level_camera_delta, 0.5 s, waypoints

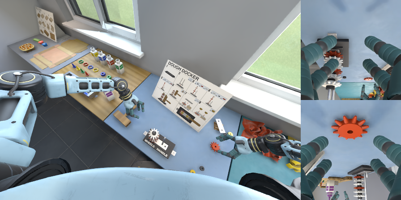R 407 649 124, -56 82 13, -23 0 -97, 58, tips 18 -37 131, 19 37 131, -19 37 131, -19 -37 131. L -77 583 304, 35 91 -23, 56 -1 83, 35, tips 18 25 132, 19 -26 131, -19 -26 131, -19 26 131. Base. Camera 704, 0 83 56, 100 0 0

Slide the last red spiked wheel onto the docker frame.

R480529506500501500501t500500500i500500500m500500500r500500500 L500500500500500500499t500500500i500499500m500500500r500500500 B500500500
